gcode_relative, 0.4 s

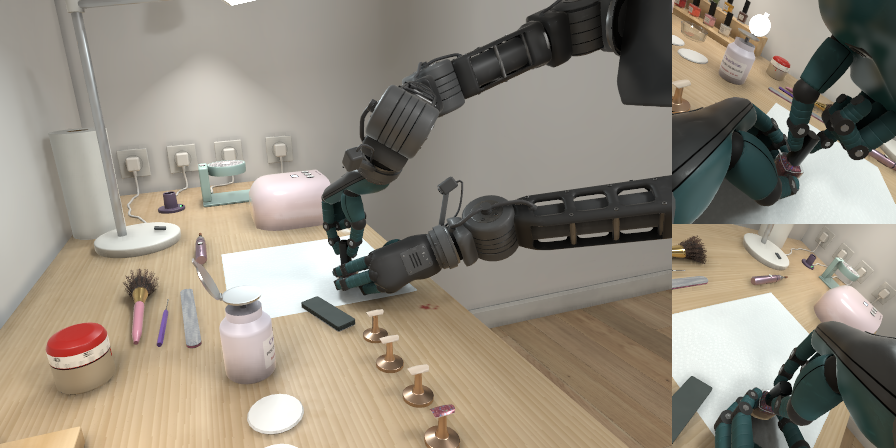R 621 -287 805, 1 0 -100, 1 -100 0, 2, tips 14 35 124, 20 59 125, 7 45 63, -10 43 55. L 618 -283 764, 18 -87 -45, -98 -20 0, 21, tips 15 -30 124, 23 -66 125, 6 -66 125, -10 -43 55. Base. Camera 1034 249 1067, -56 -76 -31, -79 61 -5

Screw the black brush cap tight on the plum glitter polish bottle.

T1 G91 G1 X-0.3 Y0.0 Z0.0 A-0.3 B0.4 C-5.3 S0.0
T1 M100 (thumb) 2.1 0.9 -0.3
T1 M100 (index) 0.0 0.0 0.2
T2 G91 G1 X0.0 Y0.0 Z0.0 A0.0 B0.0 C0.0 S6.7
T2 M100 (thumb) -1.6 -1.1 0.0
